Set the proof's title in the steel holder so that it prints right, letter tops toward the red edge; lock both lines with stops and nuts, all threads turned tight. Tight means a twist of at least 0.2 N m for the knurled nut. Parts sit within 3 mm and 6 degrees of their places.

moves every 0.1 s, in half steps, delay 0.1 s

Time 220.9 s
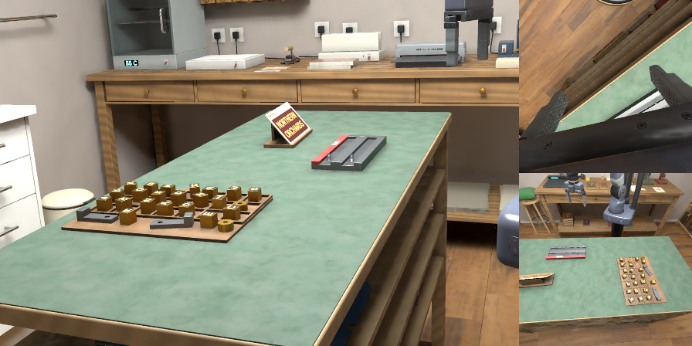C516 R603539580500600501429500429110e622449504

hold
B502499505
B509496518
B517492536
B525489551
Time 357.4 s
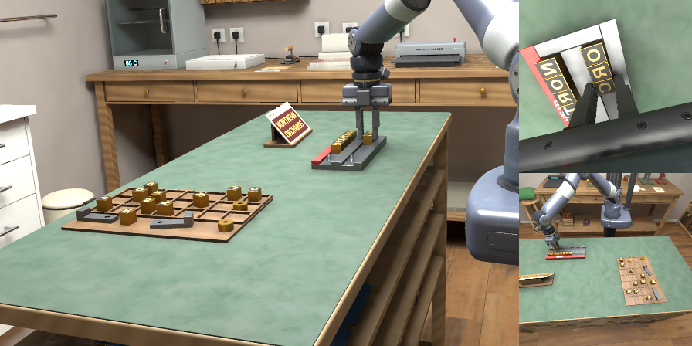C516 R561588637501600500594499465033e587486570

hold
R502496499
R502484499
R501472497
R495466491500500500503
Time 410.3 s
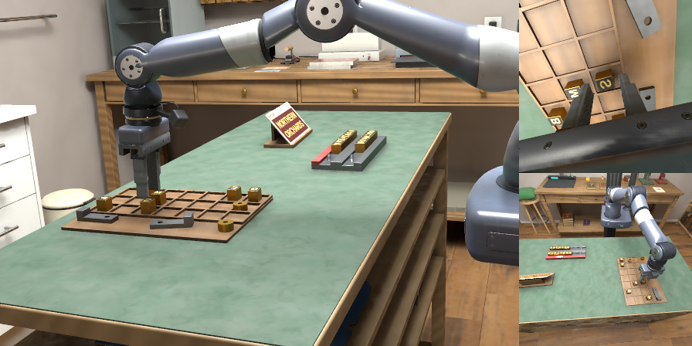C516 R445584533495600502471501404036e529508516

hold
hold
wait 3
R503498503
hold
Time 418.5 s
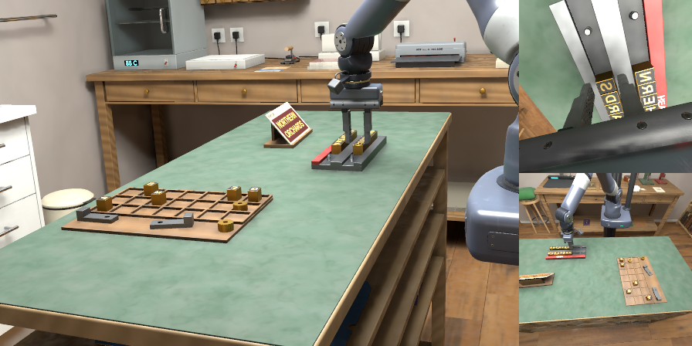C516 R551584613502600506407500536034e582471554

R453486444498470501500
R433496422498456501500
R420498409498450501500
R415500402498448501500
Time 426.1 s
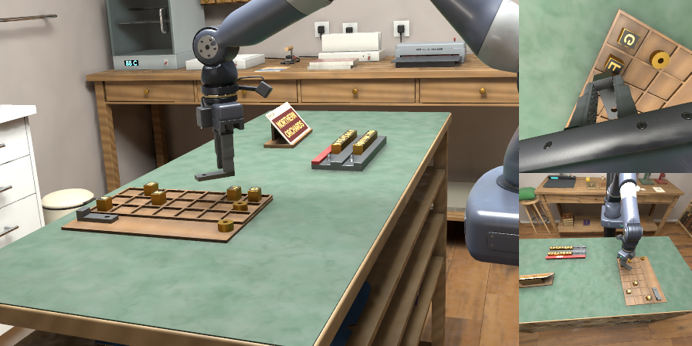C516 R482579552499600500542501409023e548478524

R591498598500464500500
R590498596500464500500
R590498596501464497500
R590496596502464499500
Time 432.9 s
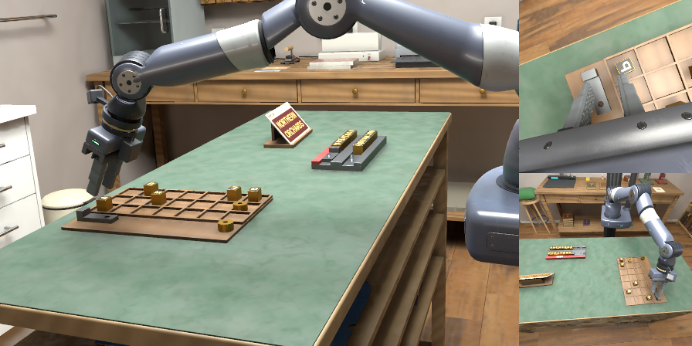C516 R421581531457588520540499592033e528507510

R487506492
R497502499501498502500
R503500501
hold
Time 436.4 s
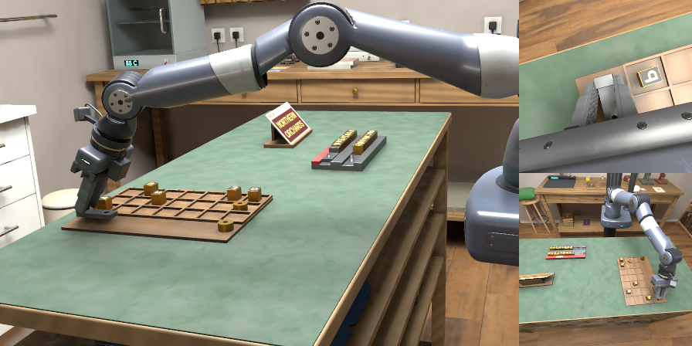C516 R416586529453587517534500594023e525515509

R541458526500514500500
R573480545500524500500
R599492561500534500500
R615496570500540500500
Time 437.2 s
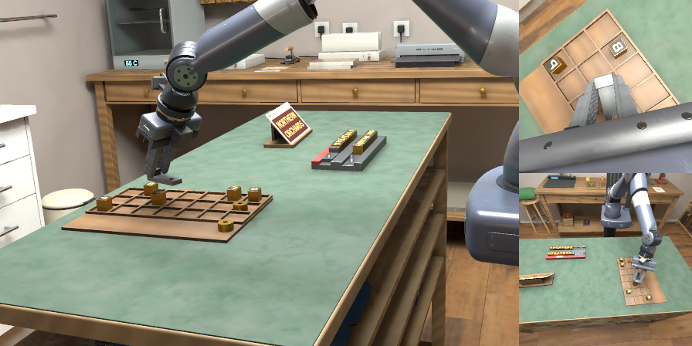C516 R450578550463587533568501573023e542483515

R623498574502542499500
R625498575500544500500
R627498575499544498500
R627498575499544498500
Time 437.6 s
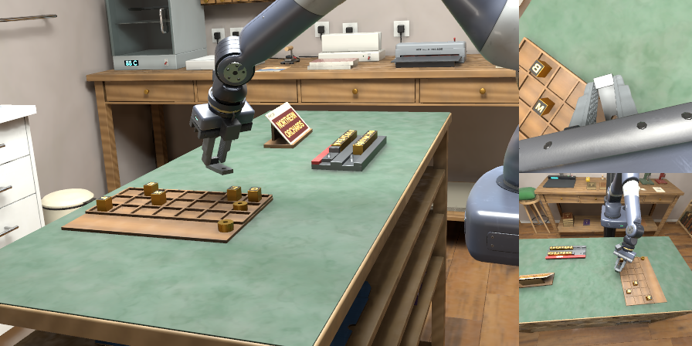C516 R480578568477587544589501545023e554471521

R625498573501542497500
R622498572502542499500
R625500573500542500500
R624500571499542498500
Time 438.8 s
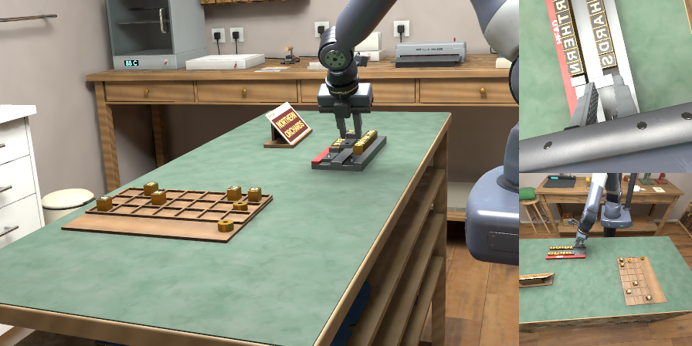C516 R549579608517587547594500465023e576465541

hold
hold
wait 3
R499498498
R499500496
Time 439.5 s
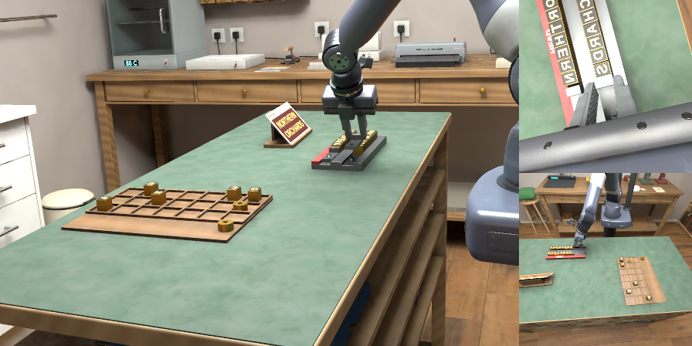C516 R550580609518587547593500464023e576465541

hold
hold
hold
R501502502500502500500
R501506502
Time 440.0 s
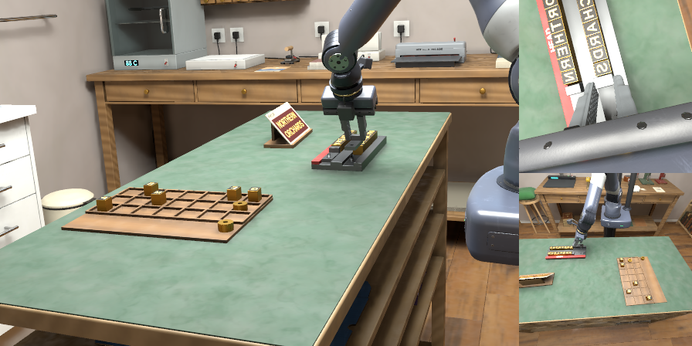C516 R550580608518587547593500464023e576465541

R501508502
R501508504
R503508503
R502508499
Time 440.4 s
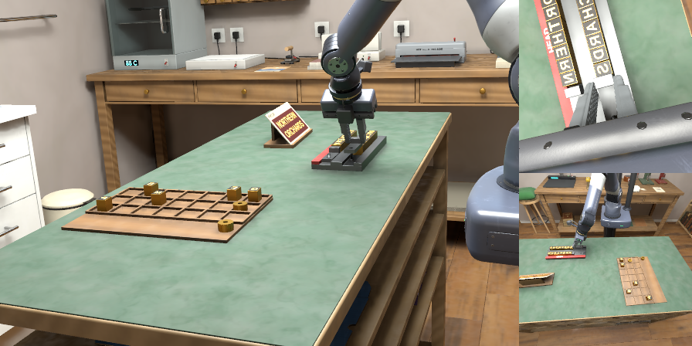C516 R550583609518587546593500464023e575466542

R501508497
R502510499
R502510499
R502510499
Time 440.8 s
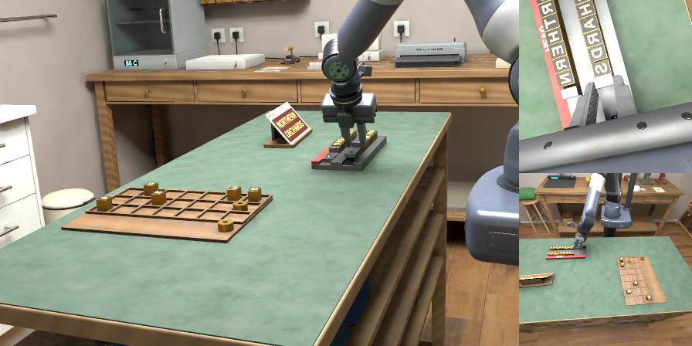C516 R550585609518587546593500464023e574468543

R502510499
R502508499
R500504500
R500502500
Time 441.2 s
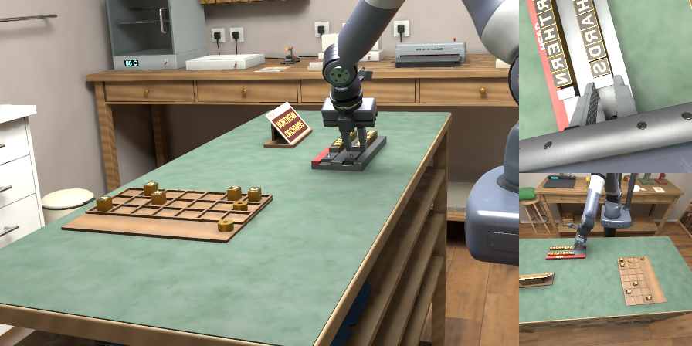C516 R550587609518587546593500464023e573469544

hold
hold
hold
R502500499502500499510
hold
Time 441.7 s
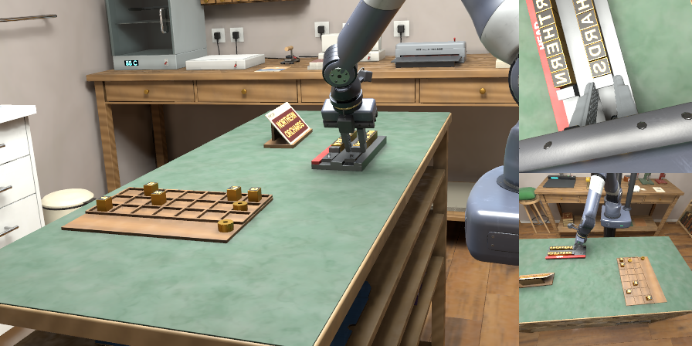C516 R550587609518587546593500464023e573469545

R502500499500500500500
hold
R500490500500500500504
R500478500
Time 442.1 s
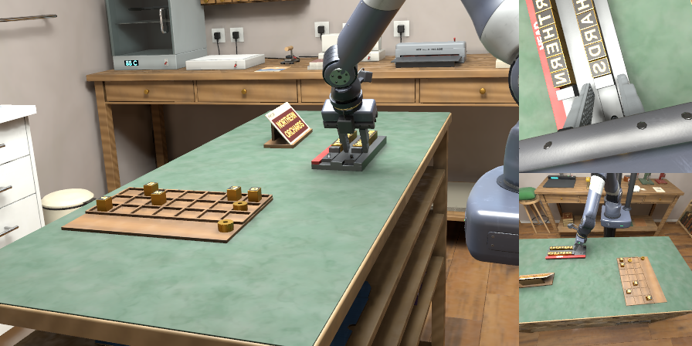C516 R550588609518587547593500464037e573469545

R499468496
R497464491499500503500
R479470471495500504500
R454486442489500504500
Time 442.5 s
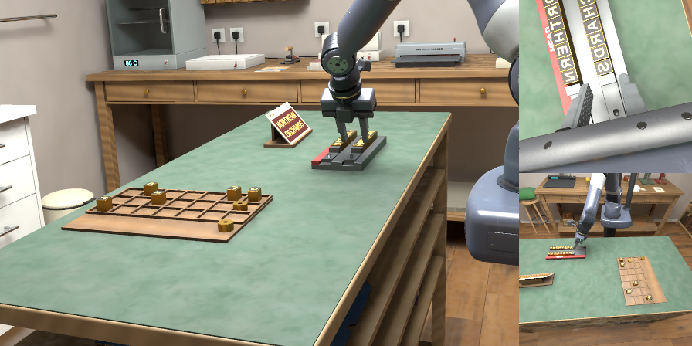C516 R549581608517587546593501464037e575466542

R430496412485500505500
R417502395481500507500
R409502383479500507500
R409500383479500507500
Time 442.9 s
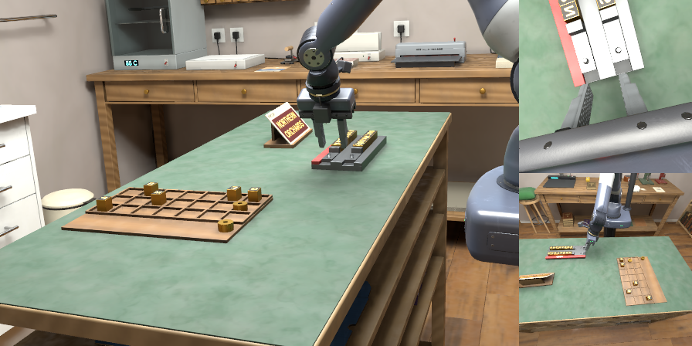C516 R533580588514592535593500464037e571464534

R406500380478500510500
R404502381478502510500
R407502384478502510500
R406502382478500510500
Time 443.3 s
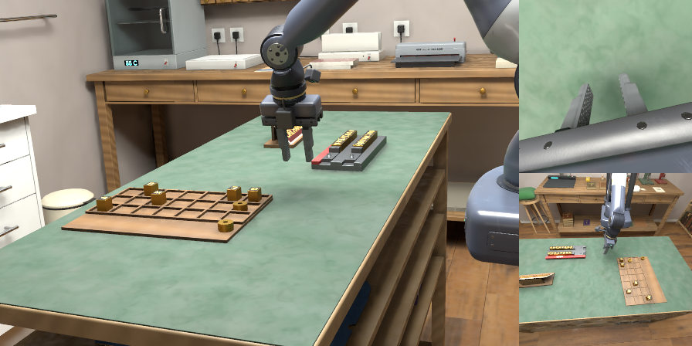C516 R513580562508597521593500463037e564465525

R410500387478500510500
R415502394479500507500
R429506410483500506500
R444512430487500506500
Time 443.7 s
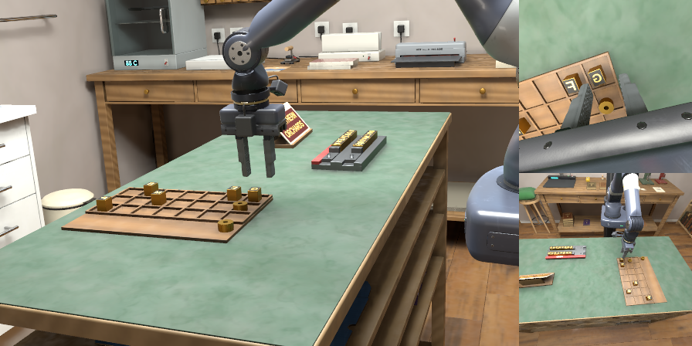C516 R492581536502600505593500464037e554470516

R463512455491500505500
R482508479494500502500
R495504491496500501500
R501502497
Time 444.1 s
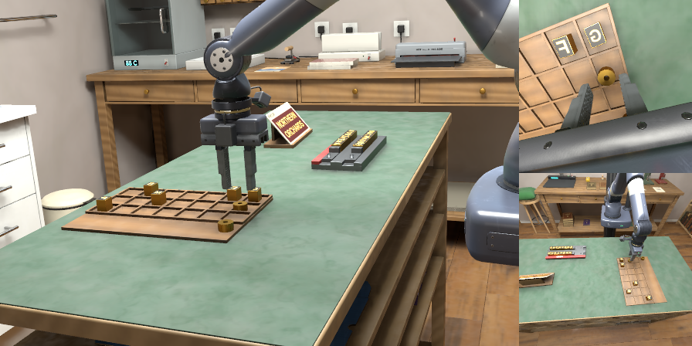C516 R486583530501600500593500464037e551473514

hold
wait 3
R503498501
R503498503
hold
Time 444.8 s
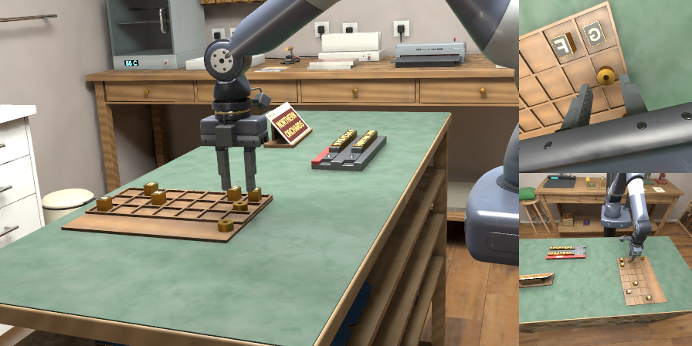C516 R486584530500600500593500464037e551473514

hold
hold
R504504499
R504510499
R501520497
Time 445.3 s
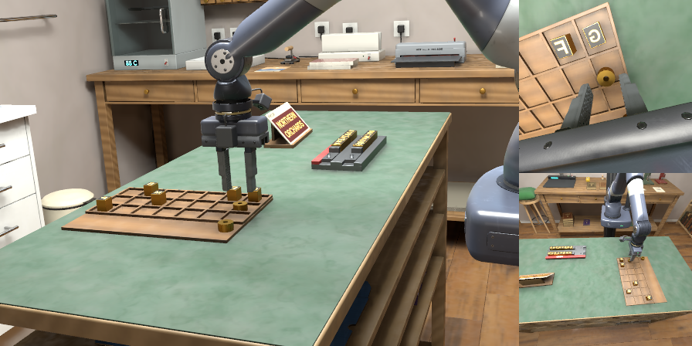C516 R487584530500600500593500464037e550473515

R501524497
R502524499
R504520501
R503514501
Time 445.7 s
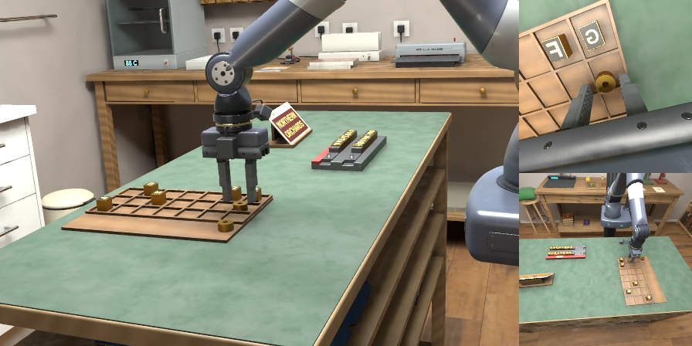C516 R487590529500600500593500464037e548476515

R503506501
hold
R502500499501500502463
hold
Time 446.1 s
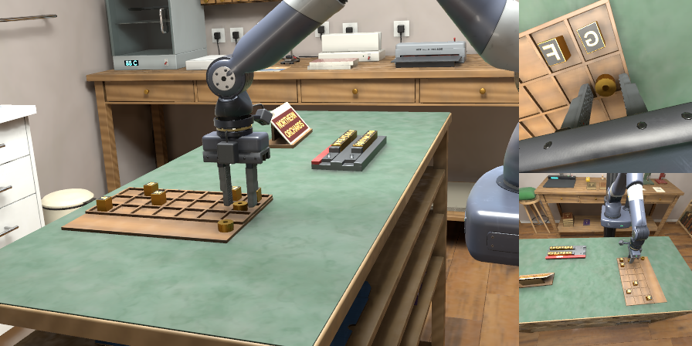C516 R487591530500600500593500464035e547476515

hold
hold
hold
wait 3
R503482501
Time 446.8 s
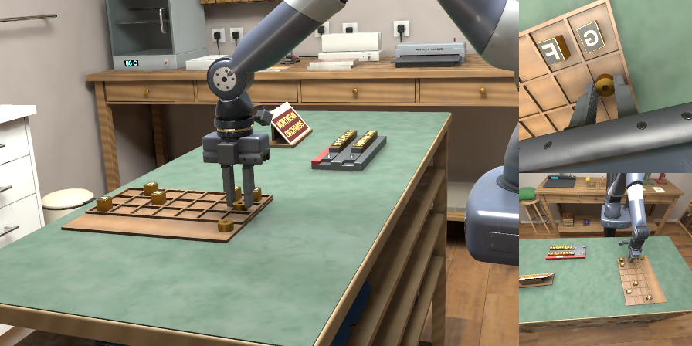C516 R487591529499600500593501464024e547476515

R503464501
R504448505
R510444511499498498500
R525460536500490500500
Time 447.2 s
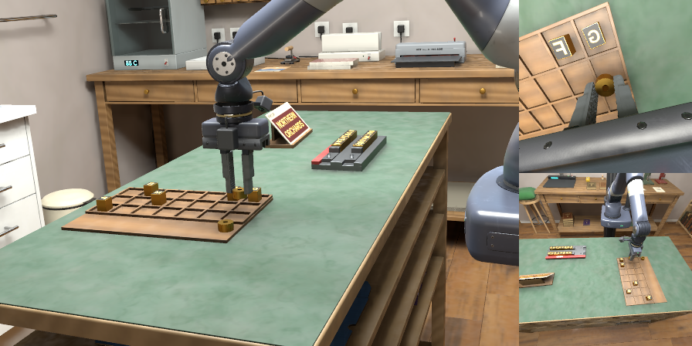C516 R487582531500600500593500465024e552471515

R543480563500484500500
R560494589500478500500
R569498603500472500500
R575498612500470500500
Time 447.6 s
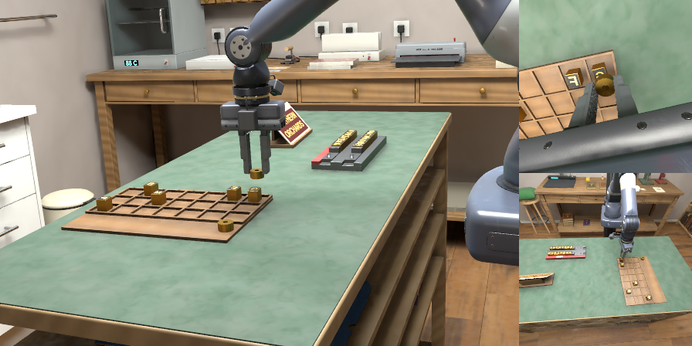C516 R499580548500600500598500480024e559468523

R574498610500472500500
R575498612500470500500
R574498610500470500500
R574500610502470499500
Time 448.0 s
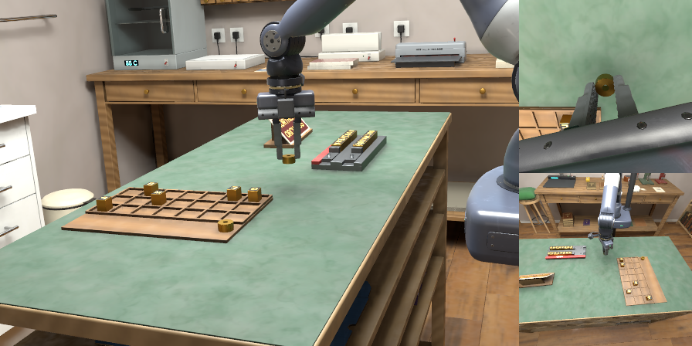C516 R512579569500600499600500499024e565467531

R572500611502470499500
R570500605502472499500
R564500594500476500500
R551504573501480502500
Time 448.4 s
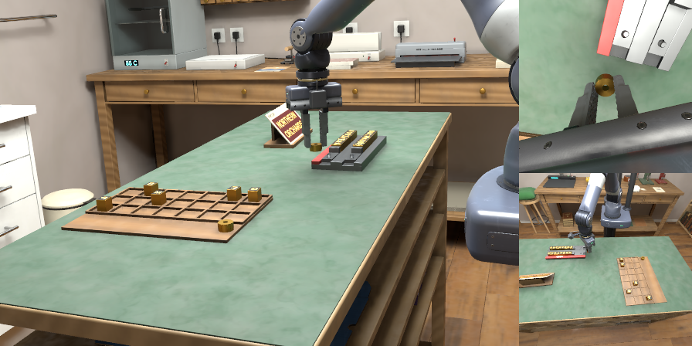C516 R528580592500600500598500520024e572469543

R535508553501484502500
R521508531502490499500
R510506516
hold
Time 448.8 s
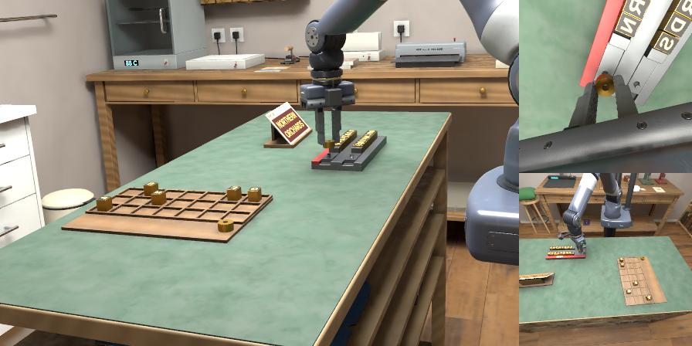C516 R534581603500600500595500530024e575471550

hold
R501498497
hold
hold
hold
R501498497
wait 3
R499504498
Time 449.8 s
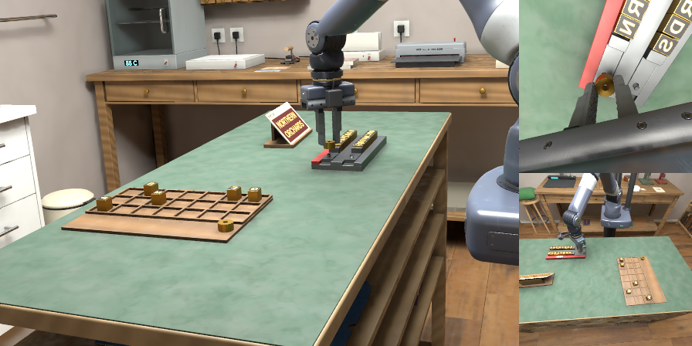C516 R534582603500600500595500530024e575472550

R497510499
R498514501
R500514500
R502510499
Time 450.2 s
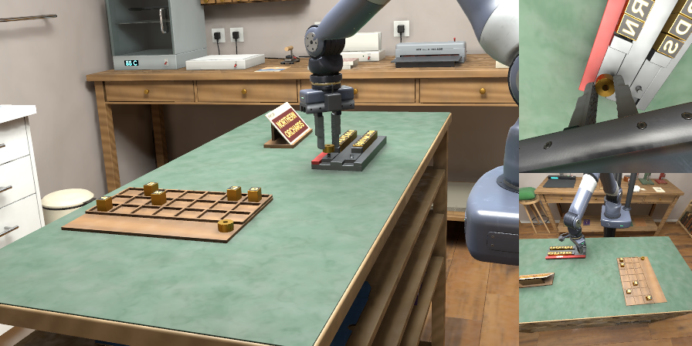C516 R534584603500600500595500530024e574473551

R502508499
R502508499
R502510499
hold
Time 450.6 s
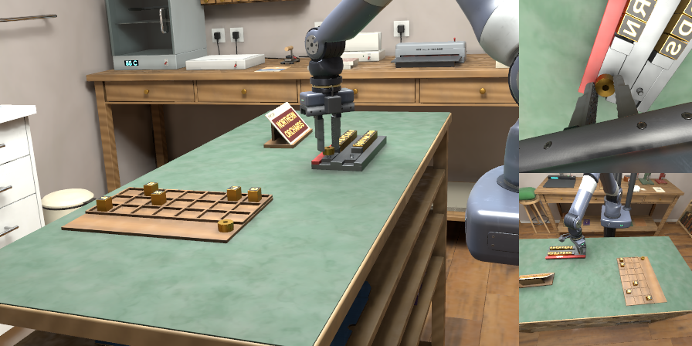C516 R534585603499600501595500530024e574474551

hold
R503504501493500498500
R503498501489500498500
R503496501491500499500
hold
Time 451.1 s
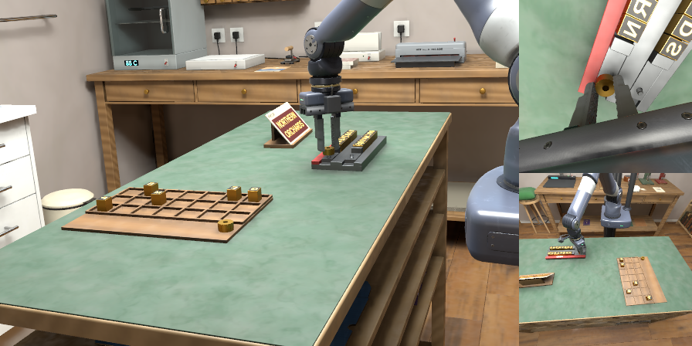C516 R534585603501600496595501530023e573475553

R500496500
hold
hold
hold
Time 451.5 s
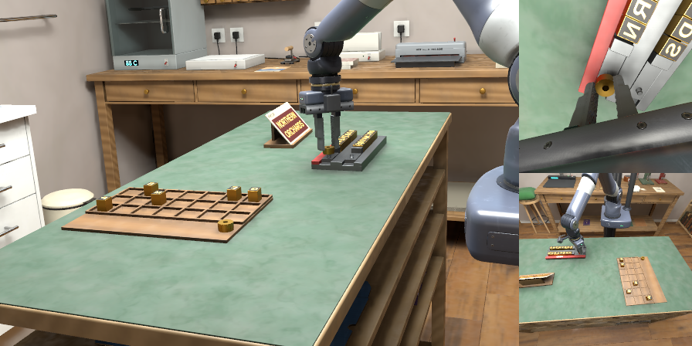C516 R534585604501600495595501530023e573475553

R502502499
R502504499
R502504499
R502504499
hold
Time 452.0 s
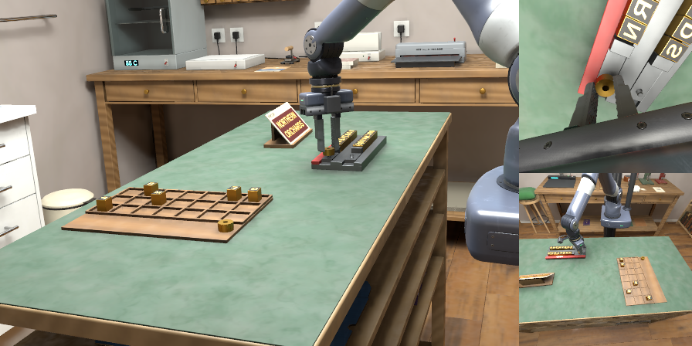C516 R534586604501600495595501530023e573476553

hold
R502498499
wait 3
R502498499500500500513
hold
hold
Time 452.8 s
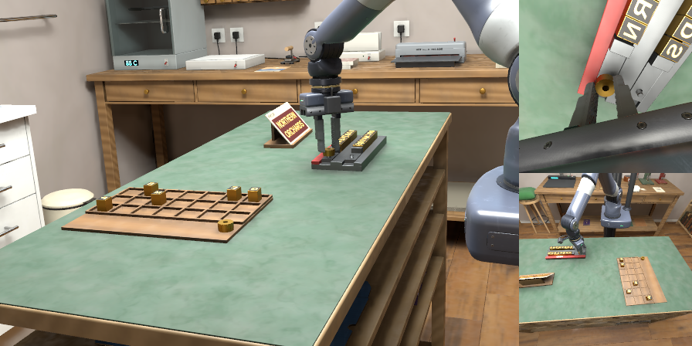C516 R534586604501600494595501530027e573476554

hold
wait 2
R499502498504500501500
R499502498507500502500
R501500497507500502500
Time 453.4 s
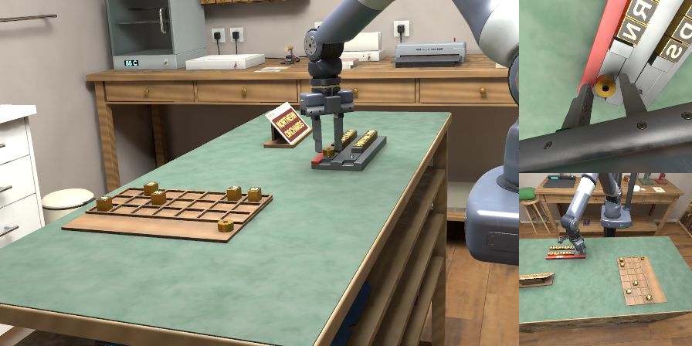C516 R534586604500600496595501530036e573476553

R501498497506500500500
R501500497
hold
hold
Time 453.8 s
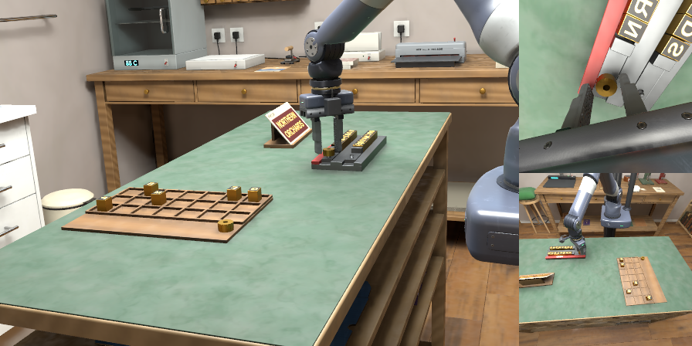C516 R534586603500600500595500530036e573474552

hold
R502498499
R504498501501500502464
hold
R502498499
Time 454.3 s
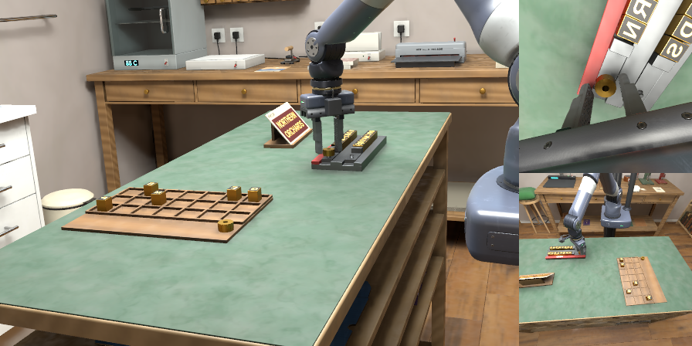C516 R534586603499600500595501530031e573474552

hold
hold
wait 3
R502498499500546500500
R502498499499590498500
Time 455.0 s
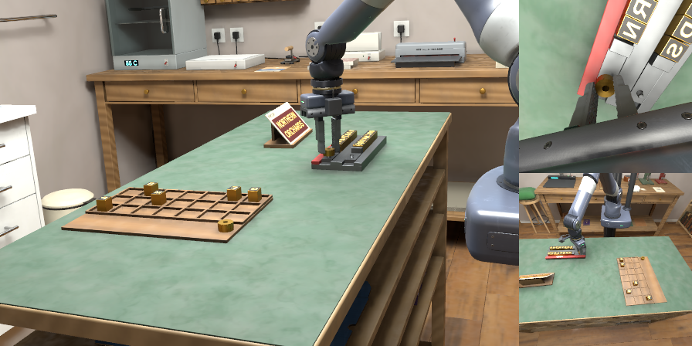C516 R534586603499600500596501526023e574474552

R502498499499608498500
R502498499499608498500
R502498499499608498500
R502498499499610498500
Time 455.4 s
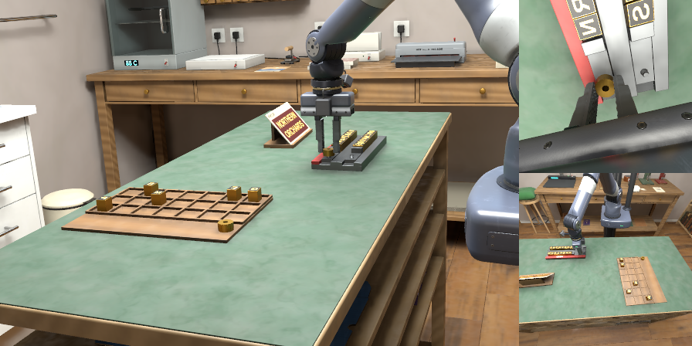C516 R534586603499600500586501449023e574474552

R502498499499608498500
R502498499499610498500
R502498499499608498500
R502498499499610498500
